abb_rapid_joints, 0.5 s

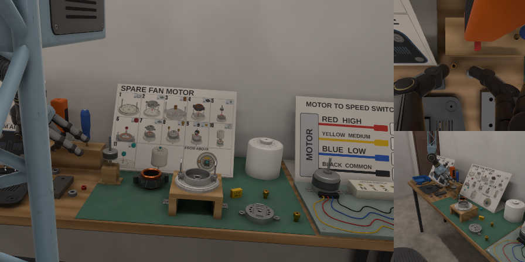R joints -15 70 14 106 -133 28 -122, 680 264 870, 42 0 -91, 1 -100 1, 33, tips 0 -30 176, 30 123 158, 0 27 178, -30 125 157. Torso joints 795. Base. Camera -286 -278 1285, 95 6 -32, 9 -99 6
MoveAbsJ [-15.5,70.1,14.0,105.7,-132.6,28.5,-121.5], vmax, fine, tool0;
g_MoveTo 33.2;
Set_thumb [0.0,-29.6,175.6];
Set_index [30.3,123.2,158.4];
Set_middle [0.0,26.9,177.9];
Set_ring [-30.3,124.7,157.0];
Set_torso [794.8];
Set_base [0.0,0.0,0.0];

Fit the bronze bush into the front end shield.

MoveAbsJ [-15.0,73.2,14.4,103.3,-134.3,28.8,-121.7], vmax, fine, tool0;
g_MoveTo 33.9;
Set_thumb [0.0,-30.5,175.8];
Set_index [30.3,124.7,157.4];
Set_middle [0.0,27.3,178.0];
